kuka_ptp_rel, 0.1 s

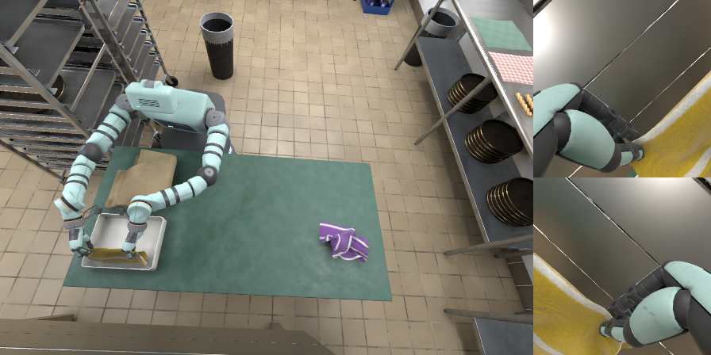R joints 107 35 -42 46 74 -63 35, 845 -93 141, 31 20 -93, 91 22 35, 0, tips 14 30 105, 19 42 106, 4 43 106. L joints 110 36 -55 59 63 -76 76, 820 65 141, 36 -10 -93, -93 -6 -35, 0, tips 14 -29 105, 18 -42 105, 2 -41 105. Torso joints 73. Base. Camera 864 546 1147, -43 -2 -90, -18 98 7

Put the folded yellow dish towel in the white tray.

R: PTP_REL {A1 -1.27, A2 1.20, A3 0.01, A4 3.24, A5 0.37, A6 -1.63, A7 1.90}
R: GRIP(0.0)
L: PTP_REL {A1 -0.80, A2 0.68, A3 0.10, A4 2.53, A5 0.41, A6 -1.68, A7 1.83}
